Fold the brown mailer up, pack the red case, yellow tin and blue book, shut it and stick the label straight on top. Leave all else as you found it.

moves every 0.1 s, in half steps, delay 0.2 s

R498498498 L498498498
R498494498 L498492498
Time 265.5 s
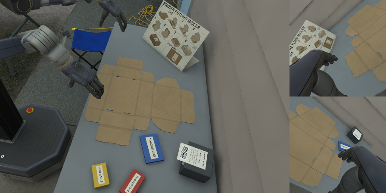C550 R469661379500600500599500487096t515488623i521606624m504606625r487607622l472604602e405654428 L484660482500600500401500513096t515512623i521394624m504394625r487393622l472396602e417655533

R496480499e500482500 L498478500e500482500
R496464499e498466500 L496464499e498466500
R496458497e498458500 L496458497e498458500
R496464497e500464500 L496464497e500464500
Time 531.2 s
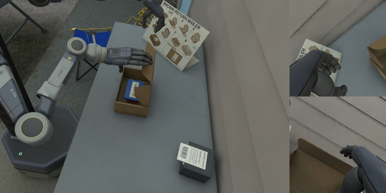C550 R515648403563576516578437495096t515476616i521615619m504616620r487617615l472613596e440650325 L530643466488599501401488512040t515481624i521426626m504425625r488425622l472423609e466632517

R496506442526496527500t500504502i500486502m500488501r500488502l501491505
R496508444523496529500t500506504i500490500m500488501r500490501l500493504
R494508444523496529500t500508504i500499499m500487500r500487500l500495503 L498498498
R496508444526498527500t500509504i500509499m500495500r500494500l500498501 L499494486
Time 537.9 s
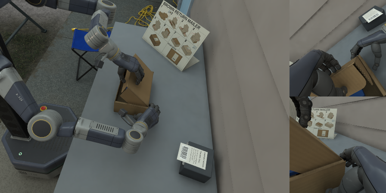C550 R530699385487572568579466551070t515504625i520590625m504589625r488590621l473592608e442665339 L512671403521598498403521512042t515482624i521425626m504425625r488425622l472423609e474641484

L483534505497500469500
L485536503496498467500m500501500e493522505
L487536504495498469500
L489530502496500475500i500501500
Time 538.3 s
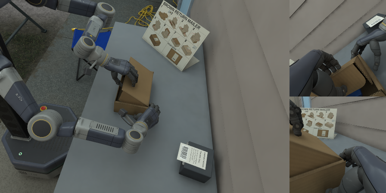C550 R530699385487572568579466551070t515504625i521590625m504589625r488590621l473592608e442665339 L508677403542591495410542511041t515481624i521425626m504425625r488425622l472423609e473647487

Ri501498500 L493520503499500482500
L498510502i500502499
Lm500502500
hold
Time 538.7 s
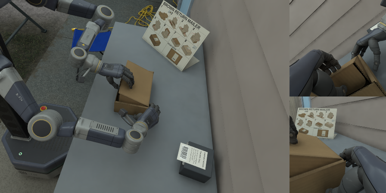C550 R530699385487572568579466551070t515504625i521590625m504589625r488590621l473592608e442665339 L506682403556582493418557510041t515481624i521425626m504425626r488425622l472423609e471651487

Lt500495500
Ri500498501 L497500504498500498500t500501500i501497500m500497499r500495500l500495500
L485500505499500494500t500502500i501496500m500496499
Ri500497500 L477500506499500494500t501503500i501495500m500496499
L477500506501500496500i500498500m500498500
